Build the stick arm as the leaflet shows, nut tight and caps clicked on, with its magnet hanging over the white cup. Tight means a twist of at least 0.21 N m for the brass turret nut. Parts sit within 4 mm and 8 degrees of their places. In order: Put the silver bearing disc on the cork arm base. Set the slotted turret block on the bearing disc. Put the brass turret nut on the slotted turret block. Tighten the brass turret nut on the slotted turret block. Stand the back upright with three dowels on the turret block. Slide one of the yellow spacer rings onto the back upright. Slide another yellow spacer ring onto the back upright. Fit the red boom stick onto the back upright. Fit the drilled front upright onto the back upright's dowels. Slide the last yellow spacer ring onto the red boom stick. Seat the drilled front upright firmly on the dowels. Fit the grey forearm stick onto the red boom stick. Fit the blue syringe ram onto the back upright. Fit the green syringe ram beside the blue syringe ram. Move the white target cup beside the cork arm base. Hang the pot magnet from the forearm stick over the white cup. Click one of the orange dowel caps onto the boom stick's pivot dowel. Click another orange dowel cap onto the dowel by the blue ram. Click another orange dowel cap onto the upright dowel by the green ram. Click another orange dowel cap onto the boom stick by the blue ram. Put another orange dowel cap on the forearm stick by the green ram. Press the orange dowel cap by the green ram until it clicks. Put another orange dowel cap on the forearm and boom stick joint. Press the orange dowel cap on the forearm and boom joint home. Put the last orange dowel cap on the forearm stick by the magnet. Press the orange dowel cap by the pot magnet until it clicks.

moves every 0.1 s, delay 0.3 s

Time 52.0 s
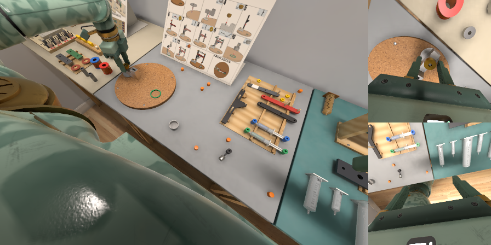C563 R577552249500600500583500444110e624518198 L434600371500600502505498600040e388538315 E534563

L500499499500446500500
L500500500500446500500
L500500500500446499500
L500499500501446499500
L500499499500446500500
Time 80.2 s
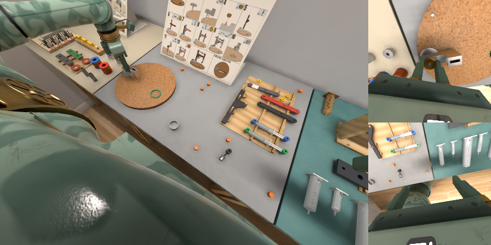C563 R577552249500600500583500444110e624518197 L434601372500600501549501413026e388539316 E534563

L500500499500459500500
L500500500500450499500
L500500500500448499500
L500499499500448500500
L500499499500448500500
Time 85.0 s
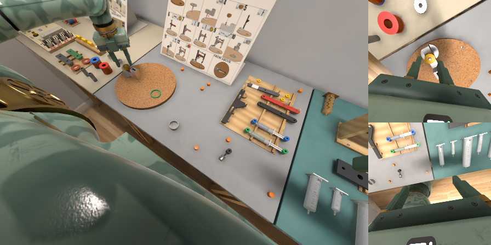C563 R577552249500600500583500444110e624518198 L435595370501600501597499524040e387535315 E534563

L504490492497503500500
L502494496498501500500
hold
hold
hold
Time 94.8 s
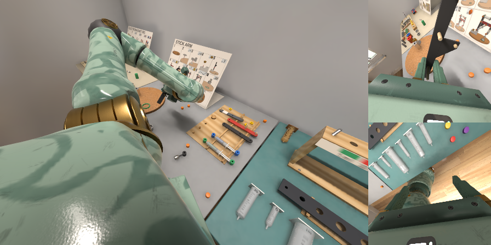C546 R573557203500600500541500409110e586523135 L475586388446539574573565519019e445525356 E566546

L471503509524522492500
L471504506518526490500
L471502506512529489500
L472498508508530488500
L474496510502531488500
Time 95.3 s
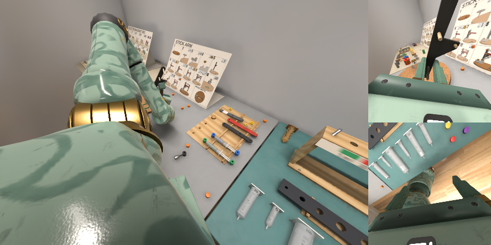C546 R573557203500600500541500409110e586523135 L460586396472498596587543526019e448522357 E566546

L475494511497532490500
L476493511492532492500e507503503
L477493511488530494500
L478495510484527497500
L479496508482523500500
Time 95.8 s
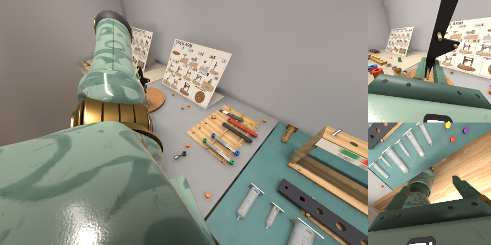C546 R573557203500600500541500409110e586523135 L445584401529492596594522474019e451520357 E566546

L480497506483518502500
L483499504485512503500
L488500502489507503500
L492500501493504502500
L496499500
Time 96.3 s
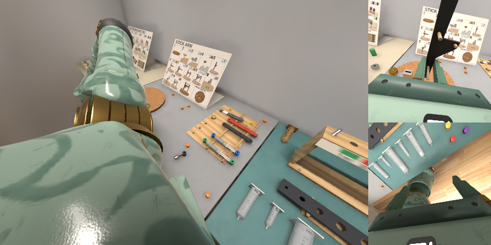C546 R573557203500600500541500409110e586523135 L434582406567517572572505431019e450524358 E566546

hold
hold
hold
hold
hold
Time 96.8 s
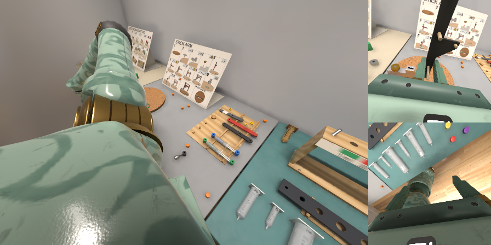C546 R573557203500600500541500409110e586523135 L431583406570525566569500427019e449526358 E566546

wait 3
L497500510500501500500
L495501519
L494502522500501499500
L493501523500501499500
L493501523
L494501521500500500500
L497500513500500500500
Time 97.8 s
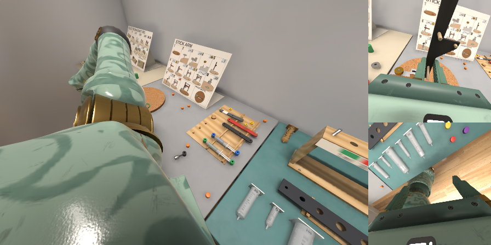C546 R573557203500600500541500409110e586523135 L429583413572525565567500426019e447529358 E566546

hold
L499499500
hold
hold
L500501500
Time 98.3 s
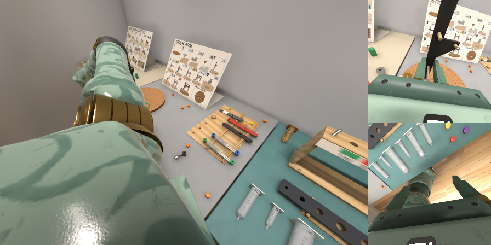C546 R573557203500600500541500409110e586523135 L427583421573525564566499425019e443535357 E566546

L500502500
L499503499
L499504499
L500505500
L500505500
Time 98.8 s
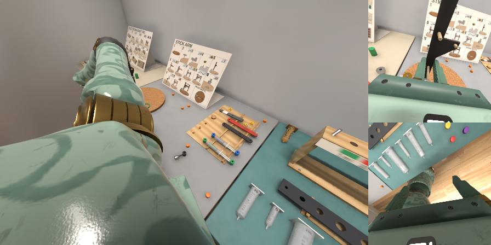C546 R573557203500600500541500409110e586523135 L427584421573525564566499425019e443535357 E566546

L500505499
L500505499
L500505499
L500505499
L500505499
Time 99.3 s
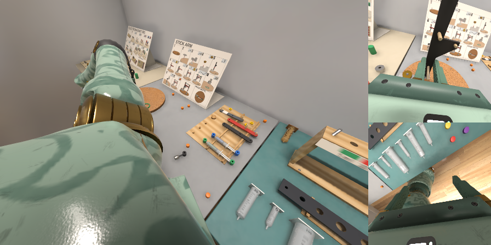C546 R573557203500600500541500409110e586523135 L427587421572525564566499425019e442536357 E566546

L499505499
L499505499
L500505499
L500505499
L500505499
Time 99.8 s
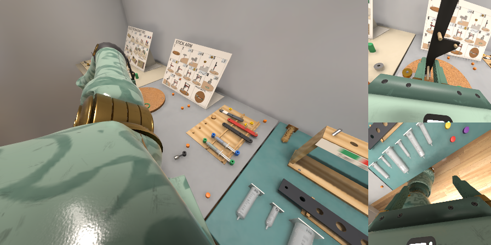C546 R573557203500600500541500409110e586523135 L427590421573524564566499425019e441538357 E566546

L499506499
L499506499
L500505499
L500505499
L499505499
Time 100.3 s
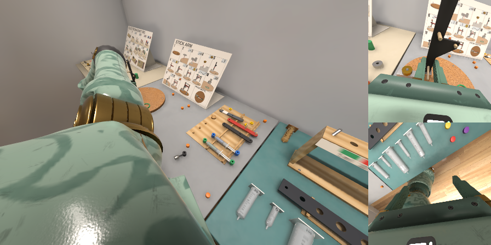C546 R573557203500600500541500409110e586523135 L427593421573525564566499425019e440540356 E566546

L499505499
L499503499500500500500
hold
hold
L500500500
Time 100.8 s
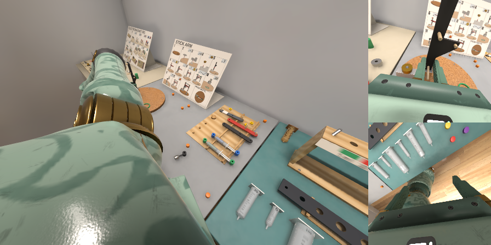C546 R573557203500600500541500409110e586523135 L427595421573524564566499425019e439542356 E566546

hold
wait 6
L500500500500500500510
L500500500500500500508
hold
hold
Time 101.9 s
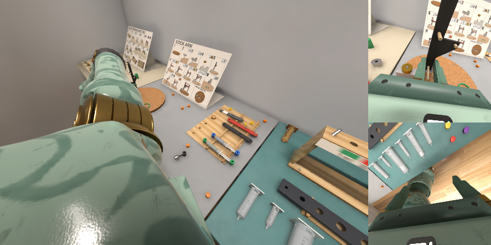C546 R573557203500600500541500409110e586523135 L427595421573525564566499425019e439542356 E566546

hold
hold
L495500495
L489502489
L484502484
L483499482501500500500
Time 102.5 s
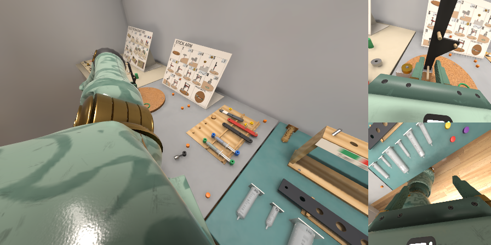C546 R573557203500600500541500409110e586523135 L427595421573525564566499425027e439542356 E566546

L489493484505497500500
L498487487509493500500
L509485484513489500500
L520487479515486500503
L533492474515484499500
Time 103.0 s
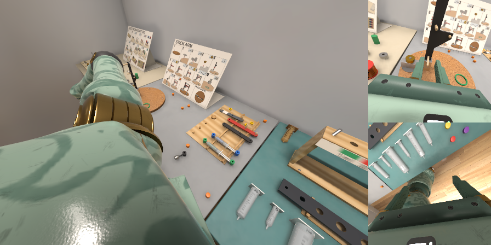C546 R573557203500600500541500409110e586523135 L420595414571523566568502427027e438543355 E566546

L543497471515483497500
L550498474513484496500
L554497479510486496500
L556498482507487496500
L557499484505486496500
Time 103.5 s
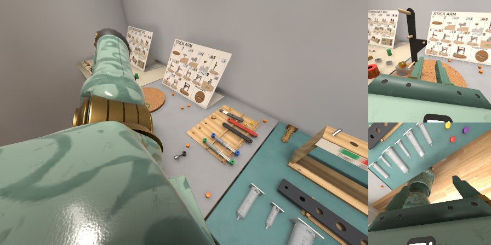C546 R573557203500600500541500409110e586523135 L433590401549502587586517451030e447529358 E566546

L558500487502487496500e497505500
L559502490500488496500e499514503
L559507493497487497500e496525504
L558510496494487498500e494537503
L559510497489488499500e494543501
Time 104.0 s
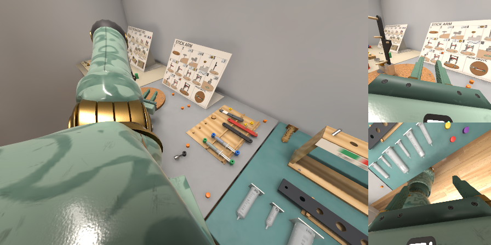C546 R573557203500600500541500409110e586523135 L463589392523489597597515479030e447526357 E566546

L559509497485491499500
L561507495481495499500
L562505494478498499500
L564503494476502499500
L564501495476506499500
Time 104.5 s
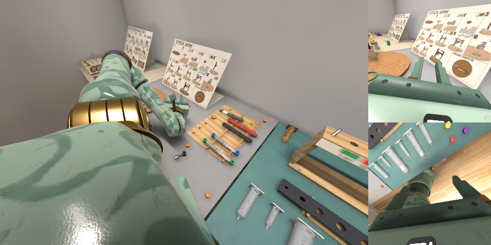C546 R573557203500600500541500409110e586523135 L495594389499504600599512501030e444547358 E566546

L566500496477509499500
L566500497477511499500
L565502500476512499500
L563504504476512499500
L556507507477511500500
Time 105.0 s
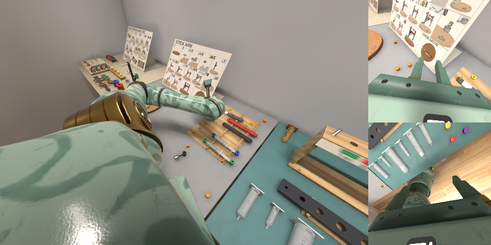C546 R573557203500600500541500409110e586523135 L529596387502545589599511493030e458571356 E566546

L546510508480510500500
L534513506483508499500
L523515503487506500500
L515513501491504500500
L510510500494503500500
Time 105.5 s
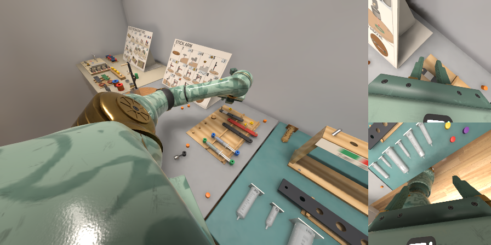C546 R573557203500600500541500409110e586523135 L559599389515578561596505471030e481576355 E566546

L504505500
hold
L500500500
L500500500499500500500
hold
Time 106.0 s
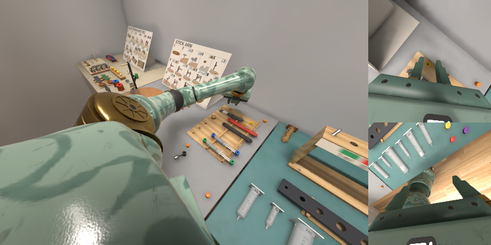C546 R573557203500600500541500409110e586523135 L567605390518586547593500464030e488577353 E566546

hold
hold
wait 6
L500504500501500499500
L499509500
L499512499
